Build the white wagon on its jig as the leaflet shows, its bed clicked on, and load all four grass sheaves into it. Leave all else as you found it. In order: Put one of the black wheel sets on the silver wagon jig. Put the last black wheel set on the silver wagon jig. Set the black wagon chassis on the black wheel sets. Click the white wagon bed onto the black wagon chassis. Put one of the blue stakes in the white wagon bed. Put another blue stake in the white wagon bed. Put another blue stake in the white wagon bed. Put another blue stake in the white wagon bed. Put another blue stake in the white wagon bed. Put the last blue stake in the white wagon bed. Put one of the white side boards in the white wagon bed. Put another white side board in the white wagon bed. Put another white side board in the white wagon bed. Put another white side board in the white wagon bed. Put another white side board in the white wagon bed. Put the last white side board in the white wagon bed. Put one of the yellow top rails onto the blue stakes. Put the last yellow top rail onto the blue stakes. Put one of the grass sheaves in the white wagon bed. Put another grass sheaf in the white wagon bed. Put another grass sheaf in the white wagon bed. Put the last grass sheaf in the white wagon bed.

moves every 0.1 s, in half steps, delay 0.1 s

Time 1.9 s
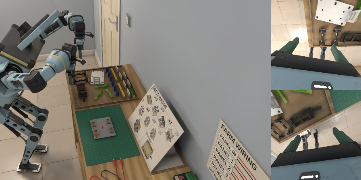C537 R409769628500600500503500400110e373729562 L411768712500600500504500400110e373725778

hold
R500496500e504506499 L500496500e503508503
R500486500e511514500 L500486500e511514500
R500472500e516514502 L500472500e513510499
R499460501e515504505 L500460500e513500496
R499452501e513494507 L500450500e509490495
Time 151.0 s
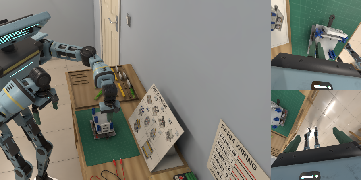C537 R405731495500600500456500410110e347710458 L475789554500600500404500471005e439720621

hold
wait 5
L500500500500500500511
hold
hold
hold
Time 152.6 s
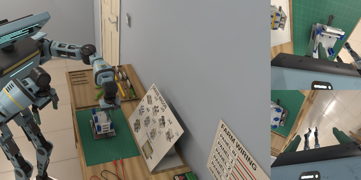C537 R405731495500600500456500410110e347710458 L475783555500600500404500471016e439717622

L514458573
L519470590
L521486601501500501504
L523494605e499490586
L521500604e493492586
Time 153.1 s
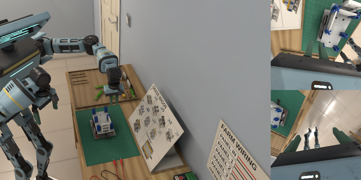C537 R405731495500600500456500410110e347710458 L480774578500600500404500470020e441711641

L521502604e491498580
L523506605500500500500e486504579
L523508605e484506576
L523514605e481510570
L523514605e478510564
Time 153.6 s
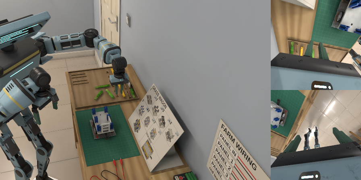C537 R405731495500600500456500410110e347710458 L486776607500600500404500471020e438711664

L523512602e476510562
L521518604e477512555
L521522604e477512549
L523518602e478510543
L521522604e479514539
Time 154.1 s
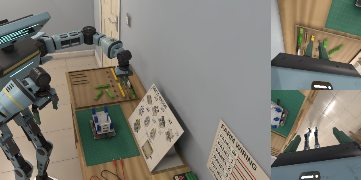C537 R405731495500600500456500410110e347710458 L492780636500600500404500471020e432714680

L523524602e481514532
L523528600e481514526
L523530600e484514521
L519540592e494520511
L518542577e496516504
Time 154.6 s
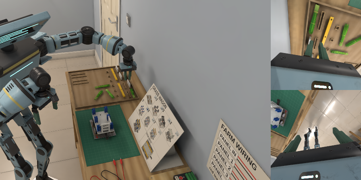C537 R405731495500600500456500410110e347710458 L498787662500600500404500471020e427718689

L511536555
L506524527
L503514509
L501504501
hold
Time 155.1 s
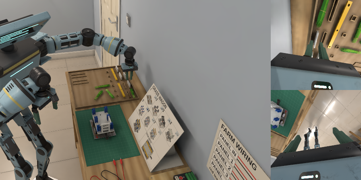C537 R405731495500600500456500410110e347710458 L501795674500600500404500471020e427722689

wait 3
L500504500
L500510500
L500522500
L499530499
L499532499
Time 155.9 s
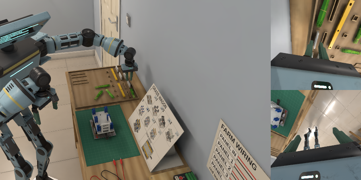C537 R405731495500600500456500410110e347710458 L501798675500600501404500471020e428723688

L500528500
L500516500
L500508500
hold
hold
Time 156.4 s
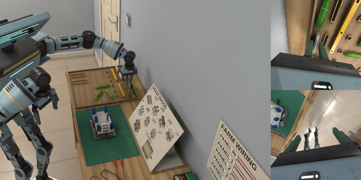C537 R405731495500600500456500410110e347710458 L500804674500600501404500471020e428725687

L500500500500500500480
hold
hold
hold
hold
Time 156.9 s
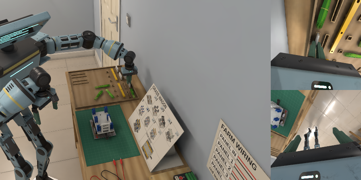C537 R405731495500600500456500410110e347710458 L500804674500600500404500471005e428725687

L500496500
L500490500
L499476499
L497464494
L494452479
L487444460
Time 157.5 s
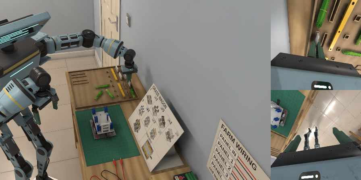C537 R405731495500600500456500410110e347710458 L500799674500600500404500471005e427723689

L478446439e493472510
L472452421e497474503
L470460413e502480496
L469466409e506482489
L469470406
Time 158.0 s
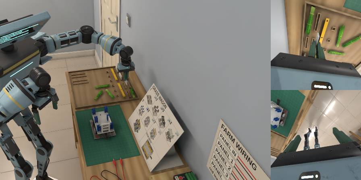C537 R405731495500600500456500410110e347710458 L495786659501600501404501470005e426717690

L469474406
L469476406
L467476404
L467478404e521482461
L469482406e522480454
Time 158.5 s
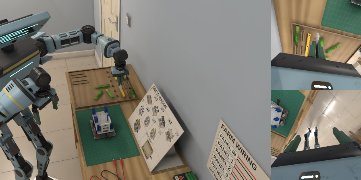C537 R405731495500600500456500410110e347710458 L485778630500600500404500470005e430714683

L467482404
L467482404
L466488406
L467486404e520486437
L467486404e519484430
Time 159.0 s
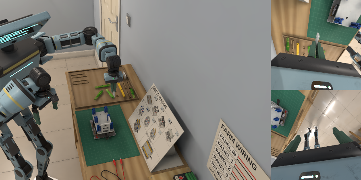C537 R405731495500600500456500410110e347710458 L476773604500600500404500470005e437710669

L467488404e516490427
L467490401e512492425
L466492403e509494422
L467496404e505496418
L467500404e501498417
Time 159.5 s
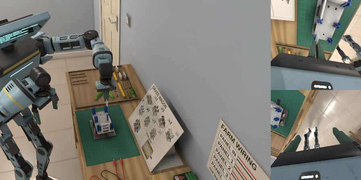C537 R405731495500600500456500410110e347710458 L466770577500600500404500470005e440707648

L467504404e497502415
L470514410e494510418
L477524429
L483534450
L492528474
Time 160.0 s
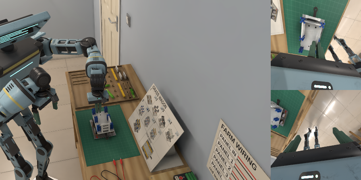C537 R405731495500600500456500410110e347710458 L458773552500600501404500471005e439709626

L497516491
hold
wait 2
L500500500
hold
hold
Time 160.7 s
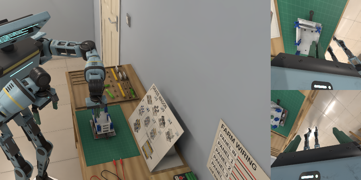C537 R405731495500600500456500410110e347710458 L457777549500600500404500470005e439711622

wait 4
L500502500
L500504500
L500506500
L500510500
L500516500
L500520500
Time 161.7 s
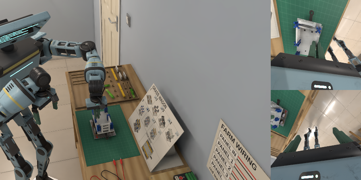C537 R405731495500600500456500410110e347710458 L457779549500600500404500471005e439712622

L500522500
L500526500
L500528500
L500526500
L500522500
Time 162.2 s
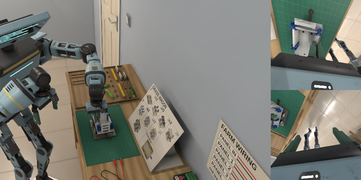C537 R405731495500600500456500410110e347710458 L457786549500600500404500471005e439716622

L500516500e500500494
L500510500e500498497
hold
hold
hold
hold
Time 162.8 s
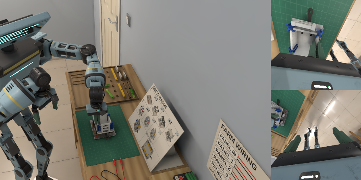C537 R405731495500600500456500410110e347710458 L457789549500600500404500471005e439717621

hold
hold
hold
L500500500500500500511
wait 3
L500498500
L500494500
L500482503
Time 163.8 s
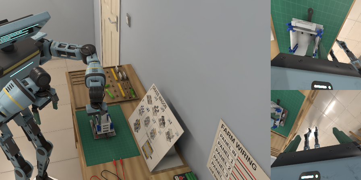C537 R405731495500600500456500410110e347710458 L457789549500600500404500471016e439717621

L501464504
L504454518
L507450543
L512456568
L516470587e506476582
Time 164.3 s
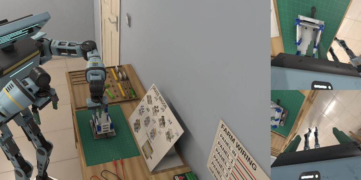C537 R405731495500600500456500410110e347710458 L457780552500600500404500471016e440712627

L517484597500500500504e503484588
L518490601e497490593
L517498602501500501500e493496592
L518498601e488500589
L518502601e483506587
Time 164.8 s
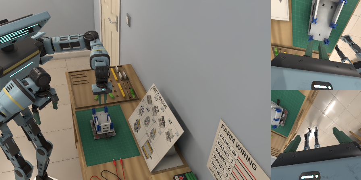C537 R405731495500600500456500410110e347710458 L463774580501600500404500470020e440708652

L518502601e478504584
L517508602e474510583
L518506601e470506578
L518508601
L518508601
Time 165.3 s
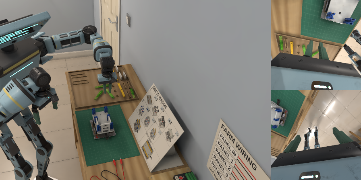C537 R405731495500600500456500410110e347710458 L468775608500600500404500470020e434710676

L518512601
L518512601
L518512601
L517512600
L517514600e462508544
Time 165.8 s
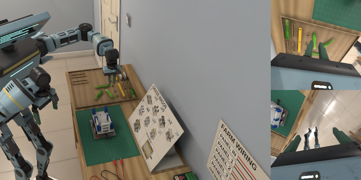C537 R405731495500600500456500410110e347710458 L473778636500600500404500471020e423714694

L518516601e466508537
L519516598e468510533
L519518598e471510527
L520518600
L518522601
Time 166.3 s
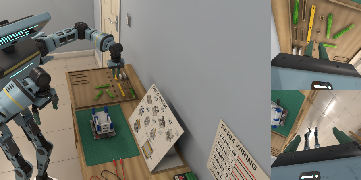C537 R405731495500600500456500410110e348710458 L478783664500600500404500471020e414717704

L516526598
L517528597
L517530588
L513536575
L510534554
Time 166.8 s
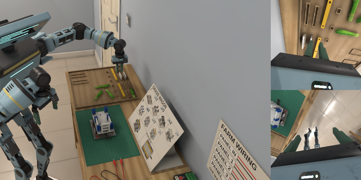C537 R405731495500600500456500410110e348710458 L483790691500600500404500471020e410720708

L505524528
L501510510
L501504501
hold
L500500500
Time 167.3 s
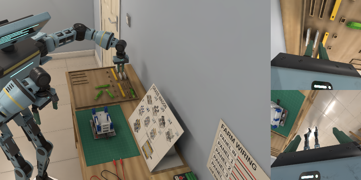C537 R405731495500600500456500410110e348710458 L484795698500600500404500471020e410721707

hold
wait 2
L500504500
L500510500
L500522500
L500530500
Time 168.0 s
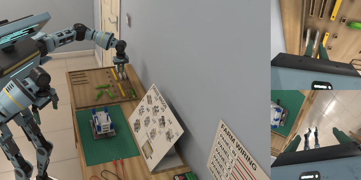C537 R405731495500600500456500410110e348710458 L484796698500600501404500471020e411721707

L500532500
L499526499
L499518499
L500508500
hold
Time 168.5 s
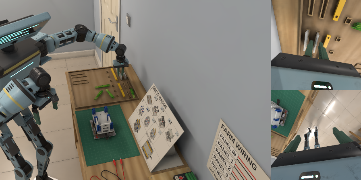C537 R405731495500600500456500410110e348710458 L484803698500600501404500471020e412723706

hold
L500500500500500500480
hold
hold
hold
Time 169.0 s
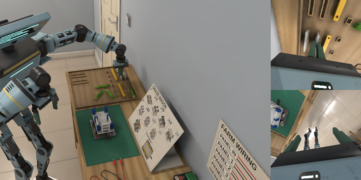C537 R405731495500600500456500410110e348710458 L484804698500600501404500471005e412723706

hold
L500496500
L500490500
L500474494
L499460484e494488505
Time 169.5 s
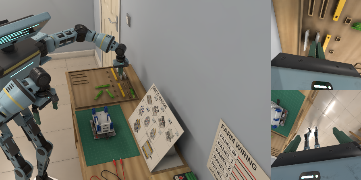C537 R405731495500600500456500410110e348710458 L484802698500600501404500471005e412723706

L494450462e494482505
L492448439
L491452421
L490458408
L490464402
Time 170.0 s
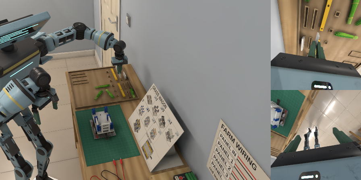C537 R405731495500600500456500410110e347710458 L482789683500600501404500470005e411719707

L490468402
L489472401
L489474401
L489476401e533480466
L489476398
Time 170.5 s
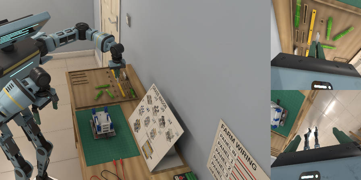C537 R405731495500600500456500410110e347710458 L479781655500600501404500470005e417717701

L490476399
L487480399
L487480399
L489482401e538478439
L490484399
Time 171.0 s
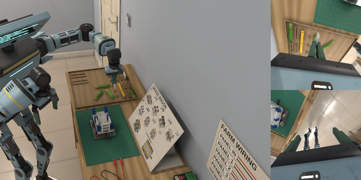C537 R405731495500600500456500410110e347710458 L476775627500600501404500470005e427712688

L489484398
L489486398
L489488398
L489492398e526488417
L489494398e521488417
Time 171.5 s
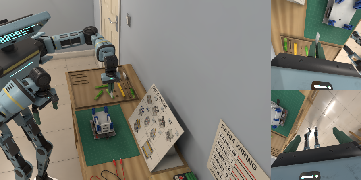C537 R405731495500600500456500410110e347710458 L472771599500600501404500470005e436708669

L487500399e516494416
L489510403
L491522423
L494532447
L499526473
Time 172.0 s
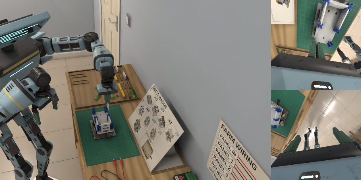C537 R405731495500600500456500410110e347710458 L469774574500600501404500470005e441708646

L499516490
hold
hold
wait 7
L500502500
hold
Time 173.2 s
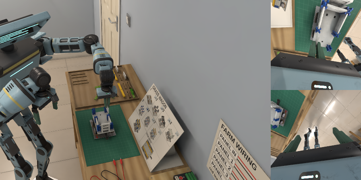C537 R405731495500600500456500410110e347710458 L469777572500600500404500470005e441710642

L500504500
L501506501
L500512503
L499516501
L500520500
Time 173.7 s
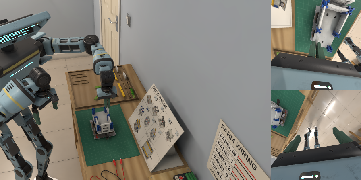C537 R405731495500600500456500410110e347710458 L469778572500600500404500470005e441711642

L500522500
L500526500
L500528500e502506496
L500526500
L500522500
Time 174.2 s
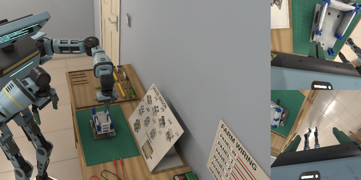C537 R405731495500600500456500410110e347710458 L469785572500600500404500471005e441714642

L500516500
L500508500
hold
hold
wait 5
L500500500500500500511
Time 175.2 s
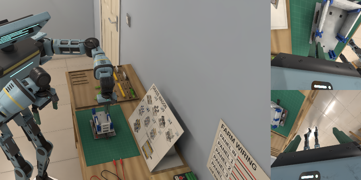C537 R405731495500600500456500410110e348710458 L469789572500600500404500471005e441716641

hold
hold
hold
L500498500
L500494500
L501482501
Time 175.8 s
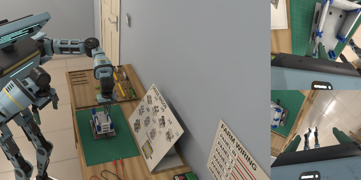C537 R405731495500600500456500410110e348710458 L469788572500600500404500471016e441716641

L501464504
L502452520
L507448543
L512456568
L515470588e488482577
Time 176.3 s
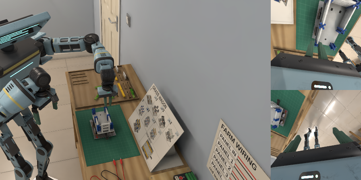C537 R405731495500600500456500410110e348710458 L470777579500600500404500470016e441711647

L517484600500500500504e484488582
L518492601e479496583
L518498604e477502580
L517504602e474508574
L520502602e471506569
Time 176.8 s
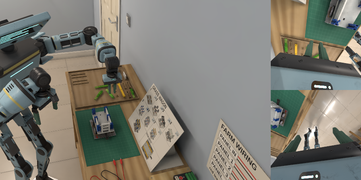C537 R405731495500600500456500410110e348710458 L475774604500600500404500471020e436709669

L517508602
L517512602
L518510601
L520510602
L518514601
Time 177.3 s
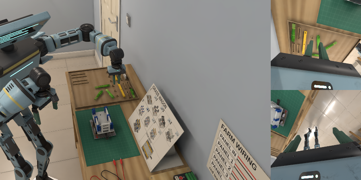C537 R405731495500600500456500410110e347710458 L480776632500600500404500471020e428712688

L517516602e468508542
L517516602e471506536
L518516601e474508530
L518520601
L518520601
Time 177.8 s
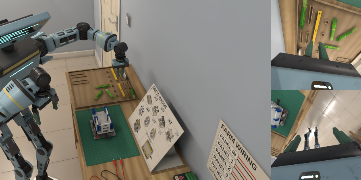C537 R405731495500600500456500410110e347710458 L486781663500600500404500471020e419715699

L517524600
L517528597
L517530597
L516534590
L513540575
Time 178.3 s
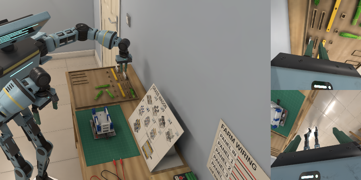C537 R405731495500600500456500410110e347710458 L490788691500600500404500471020e416719703

L511536553
L506524527
L501512510
hold
hold
